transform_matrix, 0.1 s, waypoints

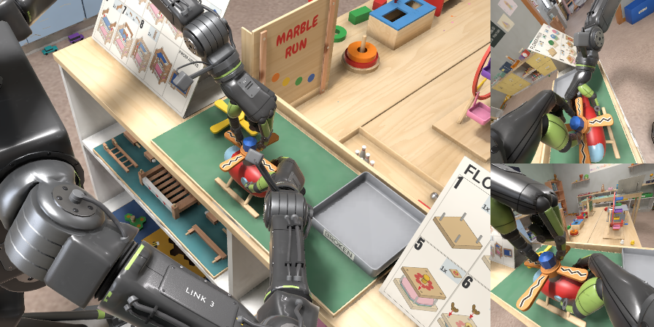R 450 -31 77, -19 71 -68, 96 28 2, 44, tips 15 18 124, 21 77 125, 4 77 126, -12 72 122, -27 73 109. L 445 2 158, -1 1 -100, -48 88 1, 19, tips 15 -23 124, 15 -70 126, 7 -43 72, -10 -41 63, -21 -39 58. Base. Camera 17 -716 994, 34 59 -73, 87 -50 0
right matrix: -0.205 0.960 -0.190 0.450 0.651 0.279 0.706 -0.031 0.731 0.021 -0.682 0.077; gripper: 0.044; thumb: 0.015 0.018 0.124; index: 0.021 0.077 0.125; middle: 0.004 0.077 0.126; ring: -0.012 0.072 0.122; little: -0.027 0.073 0.109
left matrix: -0.877 -0.481 -0.005 0.445 -0.481 0.877 0.008 0.002 0.001 0.010 -1.000 0.158; gripper: 0.019; thumb: 0.015 -0.023 0.124; index: 0.015 -0.070 0.126; middle: 0.007 -0.043 0.072; ring: -0.010 -0.041 0.063; little: -0.021 -0.039 0.058
base: 0.000 0.000 0.000

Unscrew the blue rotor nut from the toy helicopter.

right matrix: -0.202 0.960 -0.195 0.448 0.648 0.280 0.709 -0.031 0.735 0.017 -0.678 0.071; gripper: 0.029; thumb: 0.013 0.051 0.114; index: 0.020 0.058 0.121; middle: 0.005 0.065 0.122; ring: -0.012 0.067 0.121
left matrix: -0.994 -0.113 -0.004 0.447 -0.113 0.994 -0.002 0.000 0.004 -0.002 -1.000 0.158; gripper: 0.018; thumb: 0.014 -0.024 0.124; middle: 0.007 -0.043 0.074; ring: -0.010 -0.041 0.066; little: -0.021 -0.039 0.059
